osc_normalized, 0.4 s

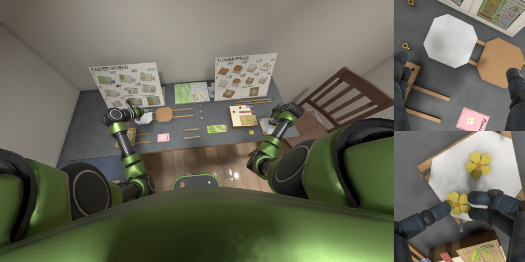R 494 -560 45, 1 0 -100, -94 35 -1, 20, tips 0 -19 129, 12 18 130, -12 18 130. L 558 309 132, 47 9 -88, 33 -94 8, 126, tips 0 75 145, 12 -74 147, -12 -74 147. Base. Camera 93 -6 851, 41 -3 -91, -9 -100 0

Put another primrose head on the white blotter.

[-0.002, 0.004, -0.138, 0.003, 0.015, -0.001, 0.92, 0.000, 0.000, 0.000, 0.000, 0.000, 0.000, 0.000, 0.000, 0.000, 0.000, 0.000, 0.000, 0.000, 0.000, 0.000, -1.00, 0.000, 0.000, 0.000, 0.000, 0.000, 0.000, 0.000, 0.000, 0.000, 0.000, 0.000, 0.000]
